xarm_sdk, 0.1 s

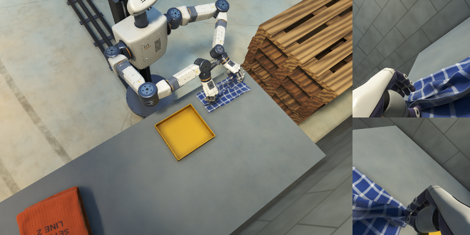R 571 64 892, -1 0 -100, 99 -14 -1, 0, tips 14 41 125, 22 53 126, 3 52 125, -12 47 122, -27 49 110. L 581 309 831, 51 5 -86, -85 -9 -51, 31, tips 15 -24 124, 21 -70 125, 4 -70 125, -12 -71 122, -27 -72 109. Base. Camera 881 -526 2006, -28 29 -91, 68 73 2
right.set_servo_cartesian([571.2, 64.3, 892.4, -179.4, 0.1, 81.7])
right.set_gripper_position(0)
right.move_thumb(13.9, 41.1, 124.6)
right.move_index(22.0, 53.1, 126.3)
right.move_middle(3.4, 51.8, 125.2)
right.move_ring(-12.2, 47.4, 121.9)
right.move_little(-27.5, 49.5, 109.6)
left.set_servo_cartesian([581.2, 308.5, 830.6, -149.1, -0.1, -83.7])
left.set_gripper_position(270)
left.move_thumb(15.1, -24.1, 124.1)
left.move_index(20.8, -69.7, 125.1)
left.move_middle(3.7, -69.6, 125.0)
left.move_ring(-12.1, -70.8, 121.8)
left.move_little(-27.0, -72.2, 109.4)
base.move(0.0, 0.0, 0.0)

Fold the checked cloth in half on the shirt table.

right.set_servo_cartesian([571.2, 64.3, 892.5, -179.4, 0.2, 81.7])
right.move_thumb(16.5, 60.0, 117.2)
right.move_index(20.1, 40.2, 121.1)
right.move_middle(4.1, 46.8, 122.8)
right.move_ring(-12.2, 47.6, 121.8)
right.move_little(-27.5, 49.4, 109.6)
left.set_servo_cartesian([583.6, 316.6, 830.5, -149.8, -0.3, -85.7])
left.set_gripper_position(271)
left.move_thumb(14.6, -23.3, 123.8)
left.move_index(20.8, -69.6, 125.0)
left.move_middle(3.7, -69.2, 124.5)
left.move_little(-27.1, -72.0, 109.4)
